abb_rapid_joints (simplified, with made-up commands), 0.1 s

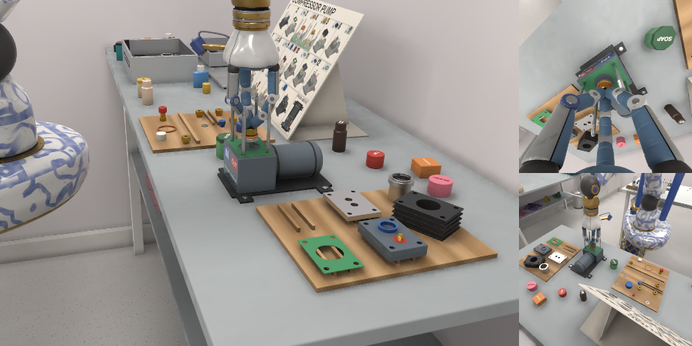R joints 32 21 -14 104 6 55 -51, 385 -299 123, 1 0 -100, 100 5 1, 0, tips 0 -9 147, 7 3 148, -7 4 148. Torso joints 541. Base. Camera -198 -958 406, 62 67 -40, 74 -67 3
MoveAbsJ [31.5,20.7,-13.9,103.9,6.3,55.5,-51.2], v10, fine, tool0;
g_MoveTo 0.0;
Set_thumb [0.0,-8.5,147.4];
Set_index [6.6,3.3,148.2];
Set_middle [-6.8,3.9,147.6];
Set_torso [541.5];
Set_base [0.0,0.0,0.0];

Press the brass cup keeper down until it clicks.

MoveAbsJ [31.7,21.5,-13.8,104.2,6.6,54.5,-51.5], v40, fine, tool0;
Set_thumb [0.0,-3.5,145.4];
Set_index [-1.4,-0.7,144.2];
Set_middle [0.2,-0.2,144.6];
